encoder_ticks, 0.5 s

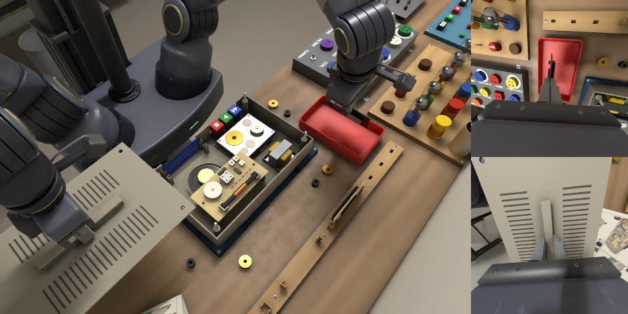R joints 5 -3 3 107 -21 76 -87, 346 -302 150, 0 0 -100, 100 -1 0, 15. L joints -1 30 13 86 -42 77 25, 505 239 91, 1 25 -97, -2 -97 -25, 1. Torso joints 404. Base. Camera 664 -270 639, -39 39 -84, 74 67 -3
2104,2013,2077,3266,1814,2913,1058,15,2039,2391,2199,3024,1575,2929,2336,1,404,0,0,2048

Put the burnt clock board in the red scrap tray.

2104,2013,2077,3266,1814,2913,1058,0,2052,2400,2216,3031,1559,2927,2364,0,405,0,0,2048
